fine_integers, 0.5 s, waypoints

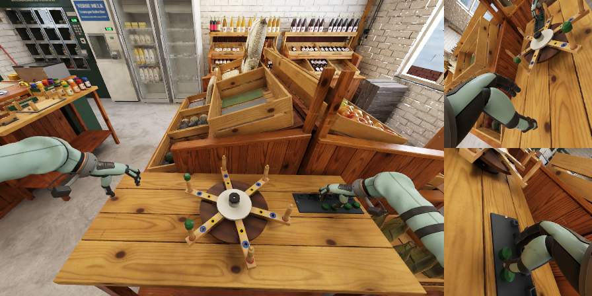R 508 -406 864, 0 0 -100, 71 70 0, 34, tips 13 16 105, 17 63 105, 3 63 105. L 452 304 1012, 0 0 -100, -63 77 0, 58, tips 13 -3 105, 18 -75 105, 3 -75 105. Base. Head 1 32. Camera 133 1 1413, 79 1 -61, 1 -100 0
50815,-40553,86441,-12078,-28998,-69,3421,1331,1608,10490,1750,6306,10497,313,6273,10526,45192,30354,101204,-10578,29562,-36,5848,1285,-350,10474,1753,-7453,10539,344,-7463,10508,0,0,0,131,5578

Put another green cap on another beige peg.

50955,-40291,84156,-12073,-29001,-48,3423,1319,1614,10493,1747,6313,10494,317,6330,10523,45205,30333,101198,-10578,29565,-37,5901,1299,-352,10479,1749,-7473,10538,310,-7437,10566,-2,-8,1,134,5577
